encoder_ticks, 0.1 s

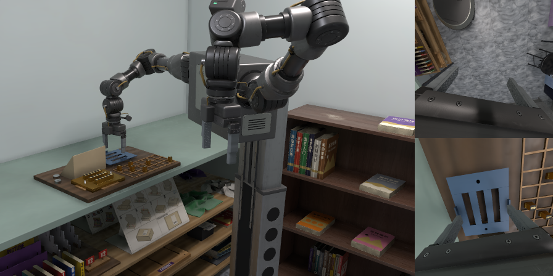R joints 84 87 -112 107 -64 -8 78, 317 -576 77, 0 1 -100, -50 87 1, 100. L joints -9 130 13 113 -74 36 126, 383 504 420, 0 0 -100, 0 100 0, 110. Torso joints 841. Base. Camera 889 1362 762, -46 -84 -30, -88 47 4
3005,3036,777,3264,1324,1962,2941,100,1947,3524,2195,3331,1210,2459,3482,110,841,0,0,2048

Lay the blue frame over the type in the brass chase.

3000,3034,775,3262,1332,1957,2940,100,1947,3524,2195,3331,1210,2459,3481,110,841,0,0,2048
